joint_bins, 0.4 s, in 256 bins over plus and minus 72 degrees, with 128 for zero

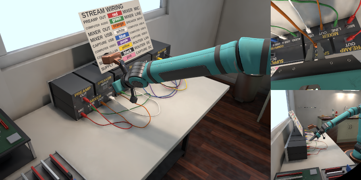R joints -9 6 110 -31 16 37, 850 99 118, 77 -1 -64, 2 100 0, 10. Camera 201 656 677, 56 -62 -56, -74 -67 0

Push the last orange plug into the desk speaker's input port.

129 130 126 135 128 120 1
